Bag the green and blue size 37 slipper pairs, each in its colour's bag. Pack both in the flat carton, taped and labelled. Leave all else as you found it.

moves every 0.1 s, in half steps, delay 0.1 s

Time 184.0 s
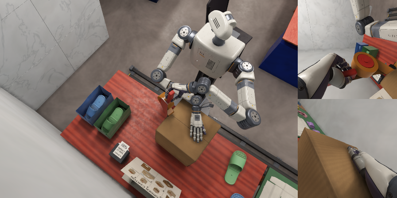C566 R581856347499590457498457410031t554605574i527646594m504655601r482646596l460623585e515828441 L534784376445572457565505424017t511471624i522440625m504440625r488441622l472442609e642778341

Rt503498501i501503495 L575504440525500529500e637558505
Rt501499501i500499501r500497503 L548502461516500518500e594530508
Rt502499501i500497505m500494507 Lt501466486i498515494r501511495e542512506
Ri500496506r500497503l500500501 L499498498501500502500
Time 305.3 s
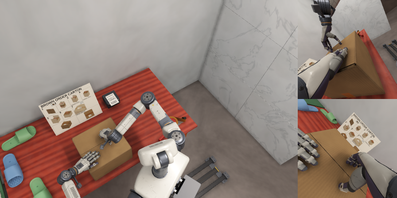C556 R425877412499600501425499566069t515504624i521587626m504590625r487590622l473590609e501811453 L400892369521594526438533429030t556396575i527356597m504346602r483356598l460377585e417861275

R496466504 L495472493i500502502
R491432509 L490440493i500502502
R492412512i500502500e509448509 L488416492i500499499
R493410510m500501500 L491412491i500497496m500505504r500501501
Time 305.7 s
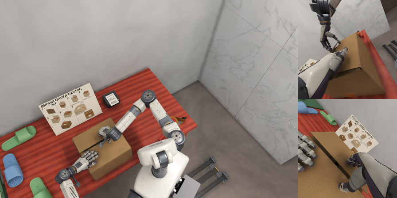C556 R424866413499600500425500567069t515504624i521588626m504589626r487590622l473590609e503805454 L399882368520595524438531428025t556396575i526361602m505352608r483359601l460377585e414857274

R494410508i500501500 L492410494m499499499r499500500
R501416512 L488410496i500497496m499494494
R522432527502500501500 L479410507i500497496m499493493r499499499
R548454544503500504500e564474523 L466412519m500495495r500497497
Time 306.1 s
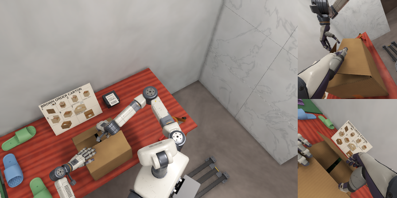C556 R425849415499600500425499566070t515504624i521589626m504589626r487590622l473590609e506797455 L396864367520595523438530428028t556396575i526359600m504349604r482359601l460377585e408851275

R573486561506502505500e597490535 L449418539r500496496
R589512569507502508500e617504534 L436422553r500497497
R598526573507504508500 L427424562m500499499
R597526570507502508500 L428428560m500499498
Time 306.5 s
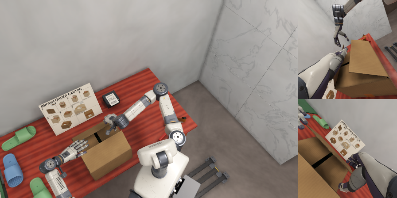C556 R441849428494600505426493567070t515504624i521589626m504589626r487590622l473590609e527797462 L384848376520595523438531428029t556396575i526359600m504346602r482355598l460377585e401840290

R595522570508502506500 L427426557
R596524568508502506500 L435434550
R597524570505504507500 L460460531m500499498
R595524570507504508500 L486488511m500499498
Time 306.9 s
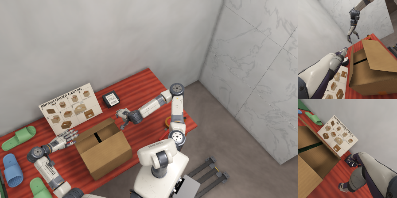C556 R459854442489599510428486568070t515504624i521589626m504589626r487590622l473590609e555801461 L372836386520595523438531428028t556396575i526359600m504348604r482355598l460377585e398824305

R597524570507504508500 Lm500498497
R595524565508502506500
R595524570508502506500 Lm500497496
R595524570507502508500
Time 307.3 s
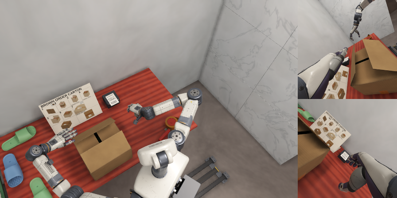C556 R478858456485598515430478568070t515504624i521589626m504589626r487590622l473590609e583802451 L372836385520595523438530428027t556396575i526359600m504349606r482355598l460377585e397824305

R596524572507502508500e609494420
R597524570507504508500e596494420
R593524569507504508500e578494425
R582520559505502507500e560492434
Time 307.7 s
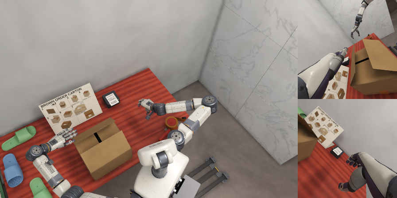C556 R499864472479596521433470568070t515504624i521589626m504589626r487590622l473590609e603801435 L372836385520595523438530428027t556396575i526359600m504349606r482355598l460377585e397824306

R551514537
R520504514502500501500
R499500502
hold
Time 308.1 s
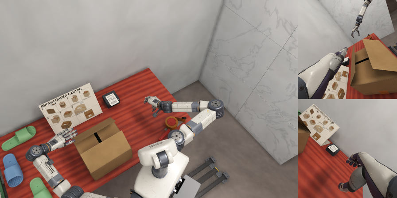C556 R503865475478595522434469568070t515504624i521589626m504589626r487590622l473590609e607800430 L372836386520595523438530428027t556396575i526359600m504349606r482355598l460377585e398824305

hold
Lt505503502i500500499m500498498
Lt521524515i498509509m500506505r501503503l500499499
Lt519553533i497520516m500521514r502514512l503503504
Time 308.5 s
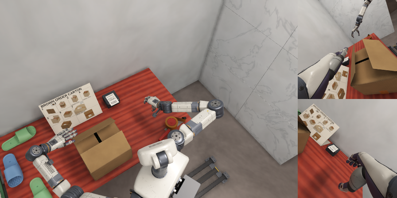C556 R503865475478595522434469568070t515504624i521589626m504589626r487590622l473590609e607800430 L372836385520595523438530428030t563401577i526362603m504350606r482356598l460376585e398824305

Lt493581545i496529519m500536518r504520516l506508510
Lt448592537i497522514m500534514r504529518l510516516
Lt446568519i498514508r503519511l508513512
Lt461537503i499508504m500512502r502516507
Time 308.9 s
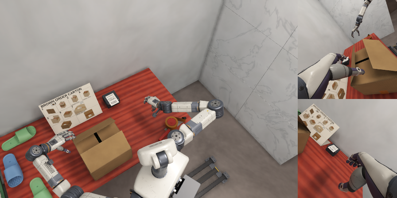C556 R503865475478595522434469568070t515504624i521589626m504589626r487590622l473590609e607800430 L372836385520595523438530428093t535497626i522389622m504388625r487384618l469390598e398824305

Lt486516497r501509504l502502502
Lt491506498i500503501l502503502
Rt508504501i500505499m500502500 Lr500503501
Rt535523498i502522495m500512500r500506500l499503499
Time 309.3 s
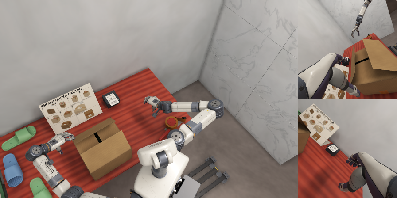C556 R503865475478595522434469568070t516505624i521590625m504590626r487590622l473590609e607800430 L372836386520595523438530428096t517512623i521395624m504394625r488393622l471395602e398824305

Rt554549485i503536487m500533497r499520497l496509496
Rt548570466i505544476m500551485r497541487l491521488
Rt512577454i504530480m501545481r496545478l489527482
Rt489556463r497532480l491524481
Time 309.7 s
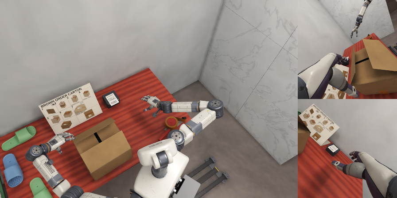C556 R503865475478595522434469568050t576572595i526635605m504639615r485629611l466607601e607800430 L372836386520595523438530428096t515512623i521395624m504394625r488393622l472395602e398824305

Rt480531480i501508492m501511491r498514488
Rt490509494m500506494r499506494l498505494
Rt494504499m500505495l499503496
Rm500504496l499504495 B499498499
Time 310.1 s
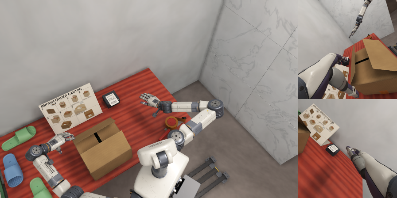C556 R503865475478595522434469568030t558602575i527643597m505651604r483645598l461618591e607800430 L372836385520595523438530428096t515512623i521395624m504394625r488393622l472395602e398824305

B497493497
Rt499501499l499504495 B493486493
B490479490
B488471487
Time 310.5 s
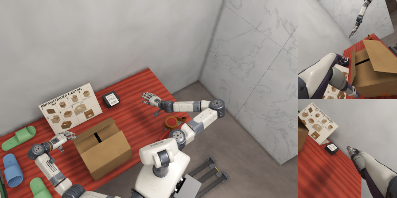C556 R510864478479595523435469569030t556604575i527643597m505653602r483645597l461620589e613800431 L377836390520595523437531429096t515512623i521395624m504394625r488393622l472395602e402824310

B485464484
B482458482
B480452479
B480446477
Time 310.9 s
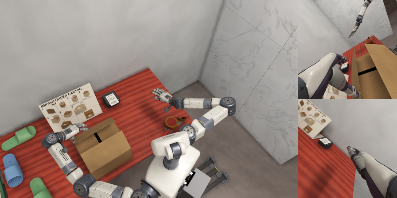C556 R533865488480595524438469572029t555604574i527643597m505653602r483645597l461620588e634800436 L396836407522595522433531432096t515512623i521395624m504394625r488393622l472395602e417824326

B479442475
B478437473
B478433471
B479431471
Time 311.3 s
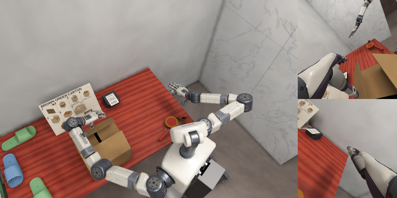C556 R568865503482595525444469577029t555604574i527643597m505653602r483645597l461620588e664800443 L425836433523595520428530438096t515512623i521395624m504394625r488393622l472395602e439824350

B479429470
B480426469
B483426469
B485426470
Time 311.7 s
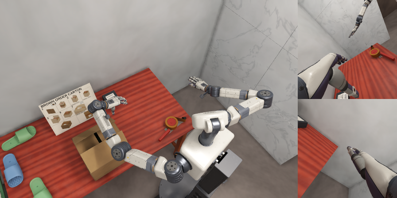C556 R608865518484595527451469581029t555604574i527643597m505653602r483645597l461620588e698800450 L459836461524595518423530444096t515512623i521395624m504394625r488393622l472395602e466824377

B486426470
B487429471
B489432472
B492436474
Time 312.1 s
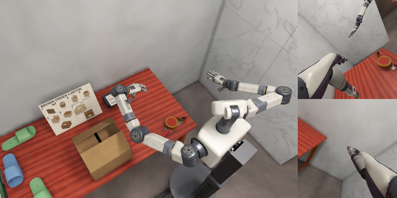C556 R646865532486595528458469585029t555604574i527643597m505653602r483645597l461620588e731800457 L494836488526595515418530451096t515512623i521395624m504394625r488393622l472395602e493824403

B494441476
B495446478
B497452480
B498458482
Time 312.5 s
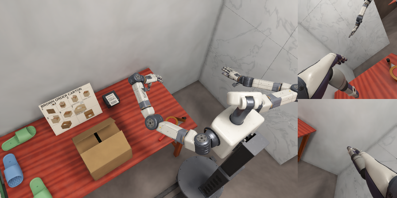C556 R675865543488595528463469588029t555604574i527643597m505653602r483645597l461620588e755800462 L520836508527595514415530456096t515512623i521395624m504394625r488393622l472395602e514824424

B498465486
B499472489
B500480492
B500488494
